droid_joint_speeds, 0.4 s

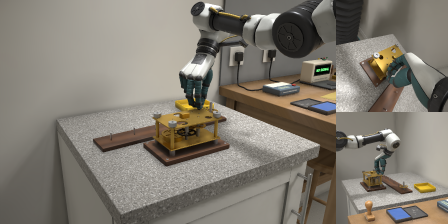R joints 54 33 40 56 -108 -101, 507 -447 977, 1 0 -100, 10 99 0, 10, tips 15 33 124, 24 61 126, 5 56 124, -10 43 56, -22 42 51. Torso joints 440. Base. Camera 198 306 1227, 45 -83 -32, -88 -48 0

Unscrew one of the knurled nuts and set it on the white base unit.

[-0.67, 0.24, 0.99, 0.49, 0.45, 1.15, 0.89, -0.005, -0.026, 0.006, 0.005, 0.026, 0.007, 0.000, 0.012, 0.004, 0.000, 0.000, 0.000, 0.000, 0.000, 0.000, 0.000, 0.000, 0.000, 0.000]
